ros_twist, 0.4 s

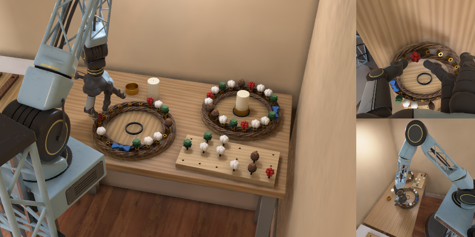R 537 257 94, 0 0 -100, 99 14 0, 39, tips 0 -32 176, 30 112 167, 0 30 178, -30 116 165. Base. Camera -499 -821 1271, 63 44 -64, 57 -82 1

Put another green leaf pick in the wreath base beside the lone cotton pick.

twist: {linear: {x: 0.043, y: -0.193, z: 0.056}, angular: {x: -0.01, y: 0.00, z: 0.05}}
gripper: {position: 0.039}
thumb: {thumb_x: 0.000, thumb_y: 0.000, thumb_z: 0.000}
index: {index_x: 0.000, index_y: 0.014, index_z: -0.011}
middle: {middle_x: 0.000, middle_y: 0.000, middle_z: 0.000}
ring: {ring_x: 0.000, ring_y: 0.006, ring_z: -0.004}
cmd_vel: {linear: {x: 0.000, y: 0.000}, angular: {z: 0.000}}
